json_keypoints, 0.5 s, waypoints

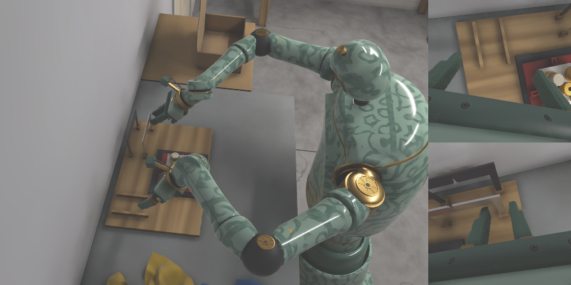R 691 -110 78, 70 5 -72, 7 -100 0, 30. L 617 209 120, 54 -18 -82, -31 -95 0, 110. Camera 392 960 1234, 6 -65 -75, -99 -15 6
{"right": {"points": [607.8, -115.4, 163.6, 689.8, -85.0, 77.7, 693.1, -134.5, 77.8]}, "left": {"points": [552.3, 230.6, 218.4, 597.1, 147.7, 119.7, 637.7, 271.0, 120.1]}}

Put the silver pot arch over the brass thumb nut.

{"right": {"points": [624.4, -113.7, 146.3, 706.3, -87.4, 60.1, 709.1, -128.9, 60.1]}, "left": {"points": [552.3, 230.5, 218.4, 597.1, 147.6, 119.7, 637.8, 270.9, 120.0]}}
